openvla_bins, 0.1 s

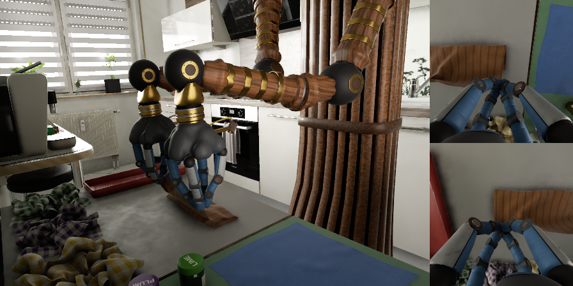R -151 98 827, 11 96 25, -14 27 -95, 9, tips 0 -15 177, 13 0 176, -1 14 175, -8 0 173. L -30 127 655, 11 96 25, 98 -7 -17, 1, tips 0 8 181, 11 0 179, 1 -13 179, -8 -3 183. Base. Camera 1100, -5 -97 -22

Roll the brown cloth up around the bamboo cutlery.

127 130 128 129 128 127 0 128 128 128 128 128 128 128 128 128 128 128 128 127 130 128 129 128 127 0 128 128 128 128 128 128 128 128 128 128 128 128 128 128 128
